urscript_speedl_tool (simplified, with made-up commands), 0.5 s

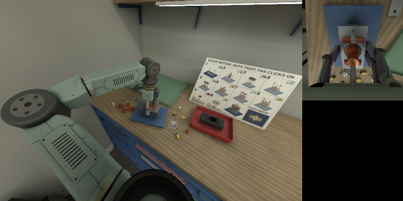R -8 425 409, 0 100 0, 29 0 96, 66. Base. Head 3 42. Camera 1350, 0 67 74, 100 0 0

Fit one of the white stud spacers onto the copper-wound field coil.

speedl(in_tool([0.000, 0.001, -0.024, 0.00, 0.00, 0.00]), a=5)
rq_move(113)
set_base([0.000, 0.000, 0.000])
set_head([0.00, 0.00])
